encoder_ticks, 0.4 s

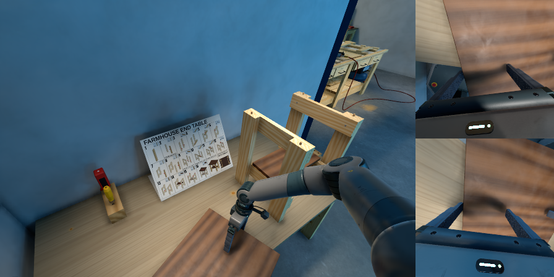R joints 59 40 -108 78 86 -48 3, 521 -277 34, -13 18 -97, -57 79 22, 128. L joints 47 17 -114 105 26 -66 -34, 334 -18 28, 13 -17 -98, 57 -80 21, 128. Torso joints 905. Base. Head -18 37. Camera 140 -29 923, 75 -24 -61, -31 -95 0
2722,2507,823,2938,3032,1505,2077,128,2581,2240,747,3248,2348,1296,1660,128,905,0,0,2048,1844,2474

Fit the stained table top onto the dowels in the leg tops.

2715,2512,824,2963,3044,1502,2063,128,2561,2234,757,3262,2305,1285,1695,128,905,0,0,2048,1846,2475
